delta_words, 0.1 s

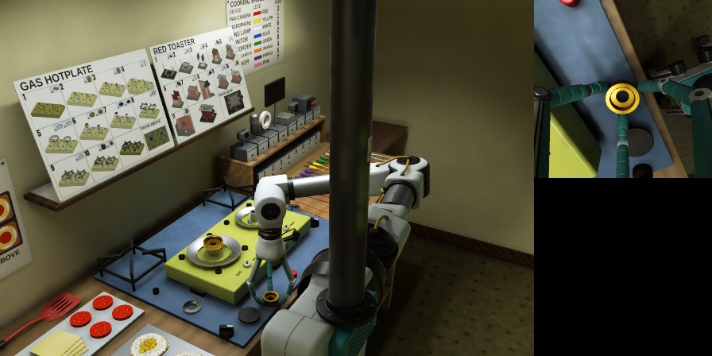R 1 884 1058, 0 100 0, 6 0 -100, 44, tips 0 -28 199, 24 14 200, -25 14 200. Base. Camera 914, 0 44 90, 100 1 0

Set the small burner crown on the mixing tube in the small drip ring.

R right 0 close 10t500505500i495497500m505498500 B500500500
